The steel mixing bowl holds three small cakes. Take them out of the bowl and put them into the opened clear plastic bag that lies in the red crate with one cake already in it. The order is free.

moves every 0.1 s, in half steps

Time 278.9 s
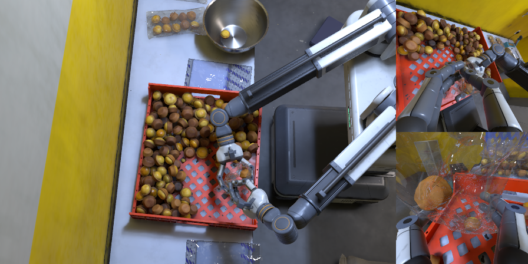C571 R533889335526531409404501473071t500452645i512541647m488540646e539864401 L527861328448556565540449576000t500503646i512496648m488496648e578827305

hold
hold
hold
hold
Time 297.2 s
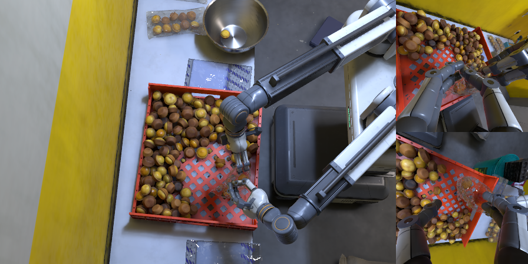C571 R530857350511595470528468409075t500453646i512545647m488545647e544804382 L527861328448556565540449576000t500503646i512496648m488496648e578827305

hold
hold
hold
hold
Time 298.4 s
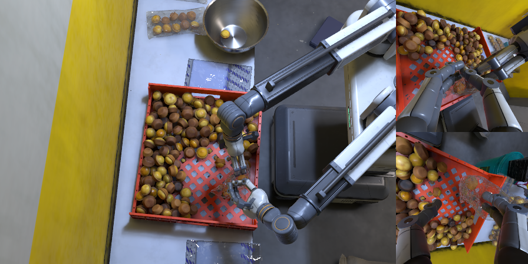C571 R529866350511595470527468409075t500453646i512545647m488545647e543811382 L527861328448556565540449576000t500503646i512496648m488496648e578827305

R490510524
R489506526
R490504528
R490502528
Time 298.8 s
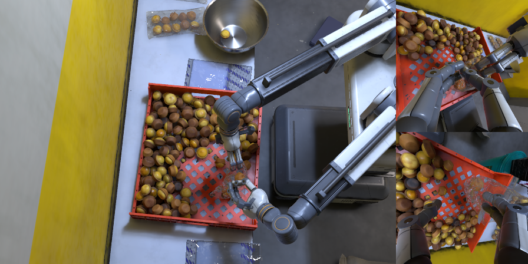C571 R526868355511595470527468409075t500453646i512545647m488546647e541813386 L527861328448556565540449576000t500503646i512496648m488496648e578827305

R491500525
R493498519
R496498512
hold
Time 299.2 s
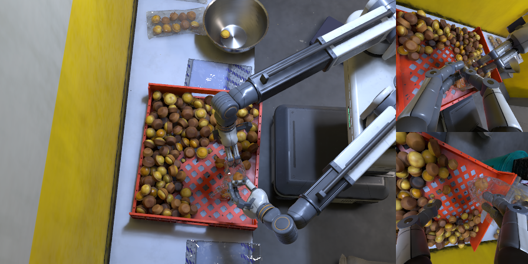C571 R524868359511595470527468409076t500453646i512546647m488546647e539813390 L527861328448556565540449576000t500503646i512496648m488496648e578827305

hold
hold
hold
hold
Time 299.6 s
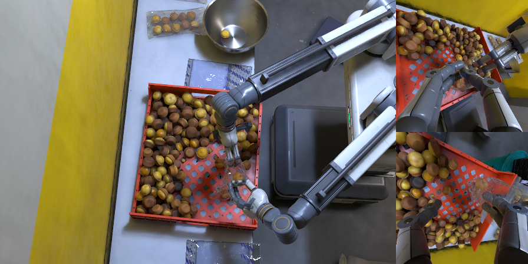C571 R524868359511595470527468409076t500453646i512546647m488546647e539813390 L527861328448556565540449576000t500503646i512496648m488496648e578827305

hold
hold
hold
hold
hold
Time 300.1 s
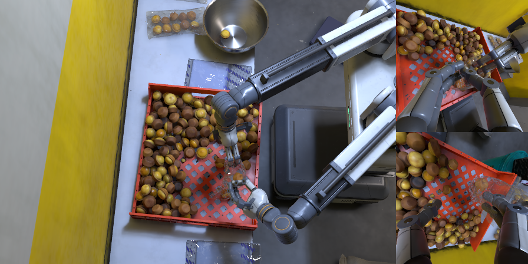C571 R524868359511595470527468409076t500453646i512546647m488546647e539813390 L527861328448556565540449576000t500503646i512496648m488496648e578827305

hold
hold
hold
hold
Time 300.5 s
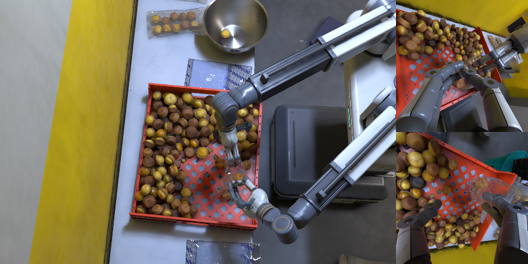C571 R524868359511595470527468409076t500453646i512546647m488546647e539813390 L527861328448556565540449576000t500503646i512496648m488496648e578827305

hold
hold
hold
hold
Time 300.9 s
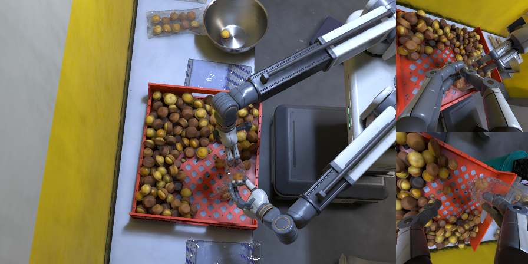C571 R524868359511595470527468409076t500453646i512546647m488546647e539813390 L527861328448556565540449576000t500503646i512496648m488496648e578827305

hold
hold
hold
hold
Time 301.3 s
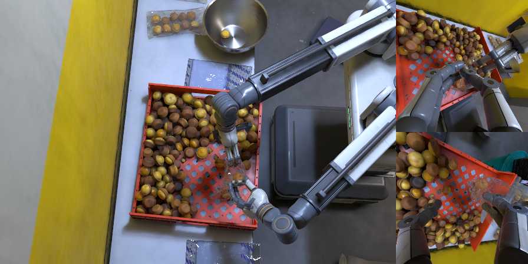C571 R524868359511595470527468409076t500453646i512546647m488546647e539813390 L527861328448556565540449576000t500503646i512496648m488496648e578827305

hold
hold
hold
hold
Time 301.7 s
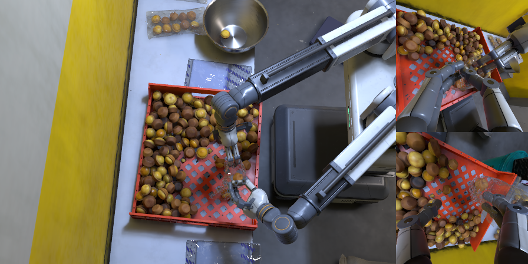C571 R524868359511595470527468409076t500453646i512546647m488546647e539813390 L527861328448556565540449576000t500503646i512496648m488496648e578827305

hold
hold
hold
hold
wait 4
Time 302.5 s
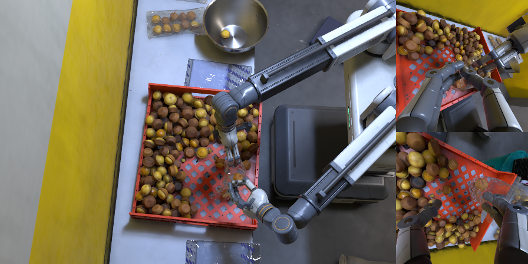C571 R524868359511595470527468409076t500453646i512546647m488546647e539813390 L527861328448556565540449576000t500503646i512496648m488496648e578827305

hold
hold
hold
hold
hold
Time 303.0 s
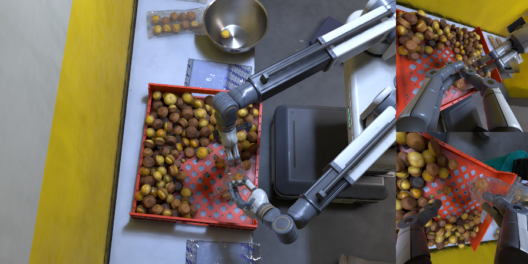C571 R524868359511595470527468409076t500453646i512546647m488546647e539813390 L527861328448556565540449576000t500503646i512496648m488496648e578827305

hold
hold
hold
hold
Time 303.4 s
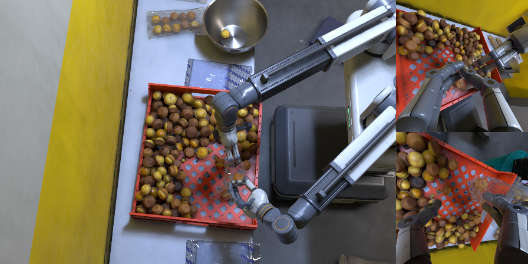C571 R524868359511595470527468409076t500453646i512546647m488546647e539813390 L527861328448556565540449576000t500503646i512496648m488496648e578827305

hold
hold
hold
hold
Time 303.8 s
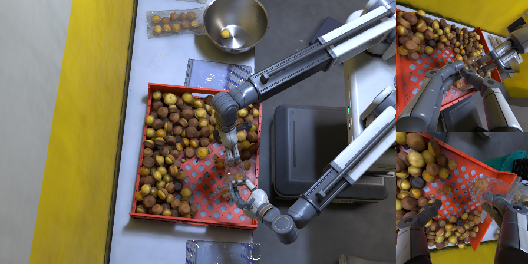C571 R524868359511595470527468409076t500453646i512546647m488546647e539813390 L527861328448556565540449576000t500503646i512496648m488496648e578827305

hold
hold
hold
hold
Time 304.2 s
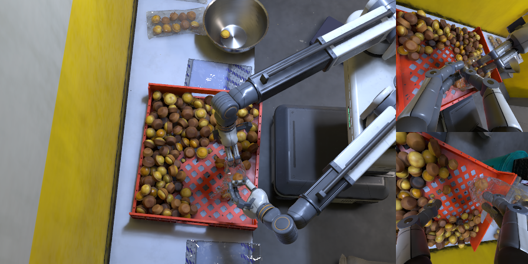C571 R524868359511595470527468409076t500453646i512546647m488546647e539813390 L527861328448556565540449576000t500503646i512496648m488496648e578827305

hold
hold
hold
hold
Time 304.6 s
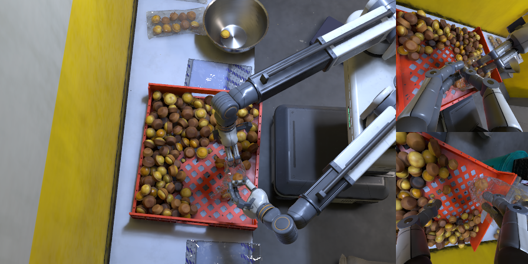C571 R524868359511595470527468409076t500453646i512546647m488546647e539813390 L527861328448556565540449576000t500503646i512496648m488496648e578827305

hold
hold
hold
hold
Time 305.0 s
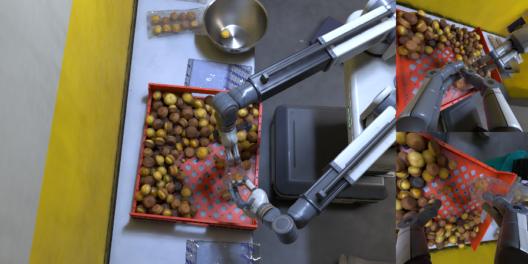C571 R524868359511595470527468409076t500453646i512546647m488546647e539813390 L527861328448556565540449576000t500503646i512496648m488496648e578827305

R512496502
R524496501502498501500
R530494495
R531492489
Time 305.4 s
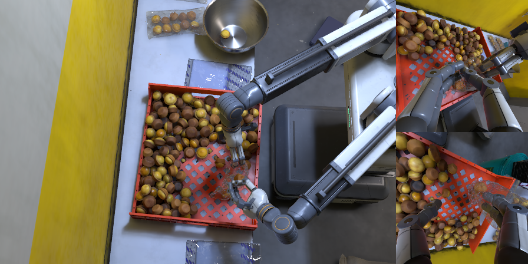C571 R529868358511595471528469409076t500453646i512546647m488546647e543813389 L527861328448556565540449576000t500503646i512496648m488496648e578827305

R529488484
R524486481
R507484481
R493480487
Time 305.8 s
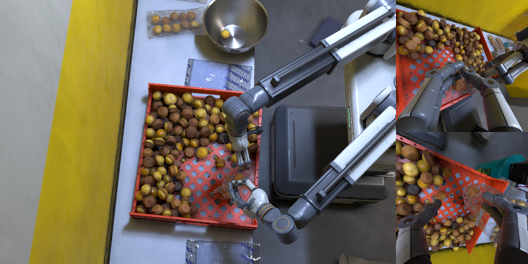C571 R532865354511595471528469409076t500453646i512546647m488546647e547811386 L528861328448556565540449576000t500503646i512496648m488496648e578827305

R484474496
R486468502
R490464506
R496464507
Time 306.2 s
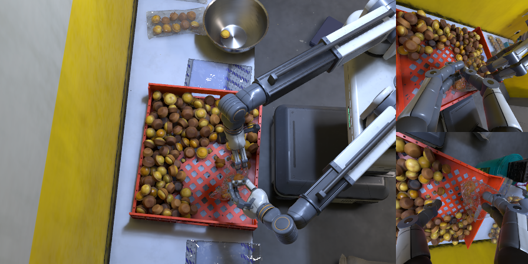C571 R529859354511595471528469409076t500453646i512546647m488546647e544806385 L527861328448556565540449576000t500503646i512496648m488496648e578827305

R499462506
R499462506
R499464506
R499466506498502499500
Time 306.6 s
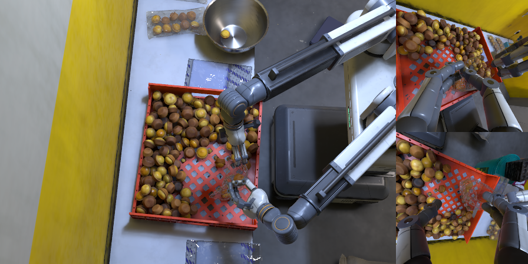C571 R529852355511595471528469409076t500453646i512546647m488546647e543800386 L527861328448556565540449576000t500503646i512496648m488496648e578827305

R501476503500512496500
R503488499502524492500
R505496496501532489500
R505496496502534488500
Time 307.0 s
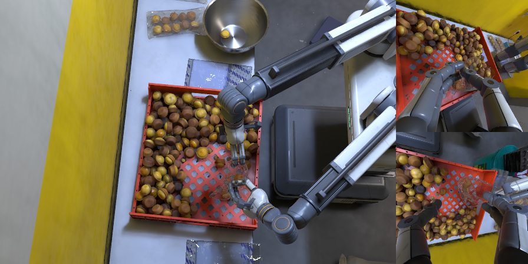C571 R529850354511595469509468406076t500453646i512546647m488546647e543798386 L527861328448556565540449576000t500503646i512496648m488496648e578827305

R504496497502536488500
R504496497502536488500
R504496497501534489500
R504496497501534489500
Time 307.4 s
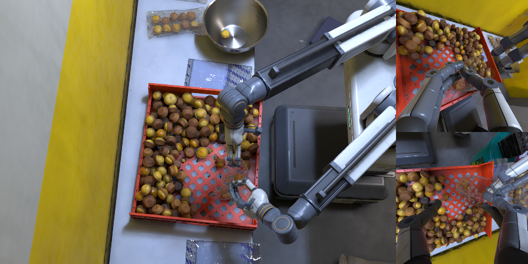C571 R529850353512594468481470406076t500453646i512546647m488546647e543798386 L527861328448556565540449576000t500503646i512496648m488496648e578827305

R505496496502534488500
R505494496502534488500
R504496497502534488500
R504496497501534489500
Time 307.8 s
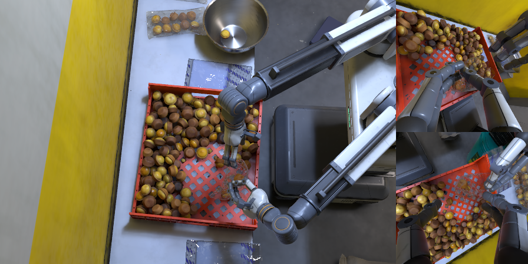C571 R530849352512593467456475414076t500453646i512546647m488546647e543798386 L527861328448556565540449576000t500503646i512496648m488496648e578827305

R504496497501536489500
R505494496501536489500
R505494496502534488500
R504496497502534488500
